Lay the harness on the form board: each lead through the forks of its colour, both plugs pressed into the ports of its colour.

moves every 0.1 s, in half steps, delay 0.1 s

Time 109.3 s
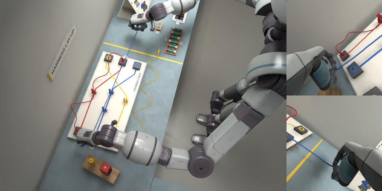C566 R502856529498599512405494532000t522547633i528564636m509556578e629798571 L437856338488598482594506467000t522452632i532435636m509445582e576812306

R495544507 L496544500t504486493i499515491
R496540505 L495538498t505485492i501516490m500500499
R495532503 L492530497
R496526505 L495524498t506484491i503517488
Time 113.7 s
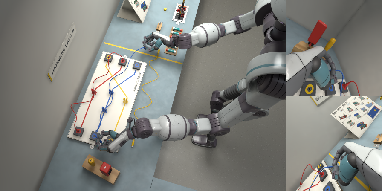C566 R514850488418538457459514590000t521547633i530562636m509556579e672844535 L453847341411535530528492596000t523453633i528434637m509444580e618857366

R507506478484512513500t505513493i501488491 L512522467520480508500t503489495e507502523
R504504487488508508500t505512494i501488491 L509516478513486504500t503490495i502511493e504500516
R503500494494504505500t506510496i502491494m500500499 L503506489508492503500e500500509
L501504497t503491495
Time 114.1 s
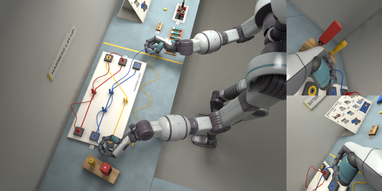C566 R515850485412527460464520591000t520547633i528562636m509556579e677851522 L455851335406526523518480596000t522453633i527434637m509444578e620857370

hold
R500500500i501491493m500500501
hold
hold
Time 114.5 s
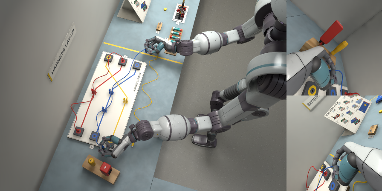C566 R516850485412526460465520591000t522548633i532562636m509556578e678851521 L455851335406526522517479596000t522453633i527434637m509444578e620857371

Ri496492494
R498500501i496493495
hold
hold
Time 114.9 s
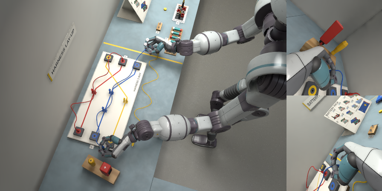C566 R515850485412526460465520591000t524548634i535561635m509556579e678851521 L455851335406526522517479596000t522453633i528434637m509444578e620857371

hold
hold
L491500509e494498489
L480502522e488496477
L466504534498500501500e477494469
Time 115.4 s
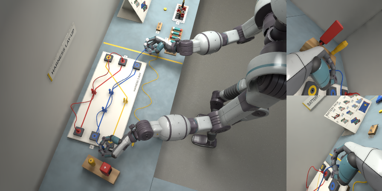C566 R515850485412526460465520591000t523548634i534561635m509556579e677851521 L454851335406526522517479596000t522453633i528434637m509444578e619857370

L458506544e469490466
L455506548e463488463
L453504549e459484460
L455508548497502499500e458484459
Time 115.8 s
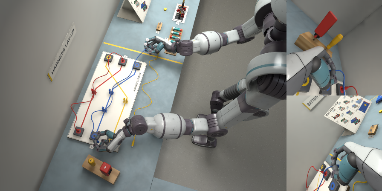C566 R515850485412526460465520591000t523548634i534561635m509556579e677851521 L446852343406525522517480597000t522453633i528434637m509444578e614856364

L458508544e457482459
L468512534e466484468
L480514522t503488494i502512492e478488480
R500500500 L491514509t503489495i502511493e491494491
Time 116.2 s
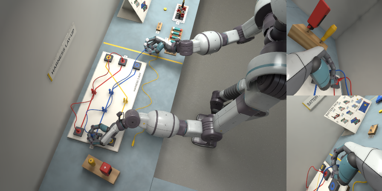C566 R515850485412526460465520591000t523548634i534561635m509556579e677851521 L438854352406526522517481597000t522453633i528434637m509444578e606852357

L497512504t502490496i499510494e496500497
L500510500e500502500
L500508500e500502500
L500504500
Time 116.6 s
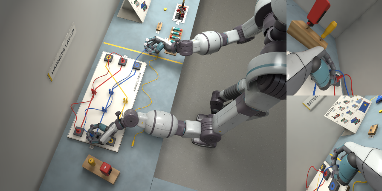C566 R515850485412526460465520591000t523548634i534561635m509556579e677851521 L437857353406526522517481597000t521452633i528435637m509444578e605852356

L500504500
L500504500
hold
hold
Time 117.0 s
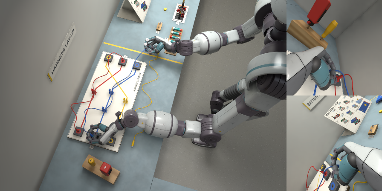C566 R515850485412526460465520591000t523548634i534561635m509556579e677851521 L437858353406526522518481597000t521452633i528435637m509444578e605852356

hold
hold
hold
hold
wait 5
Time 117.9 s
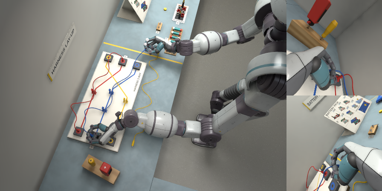C566 R515850485412526460465520591000t523548634i534561635m509556579e677851521 L437858353406526522518481597000t521452633i528435637m509444578e605852356

hold
hold
hold
hold
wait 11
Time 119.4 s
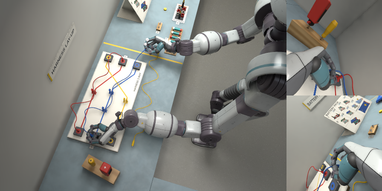C566 R515850485412526460465520591000t523548634i534561635m509556579e677851521 L437858353406526522518481597000t521452633i528435637m509444578e605852356

hold
hold
hold
hold
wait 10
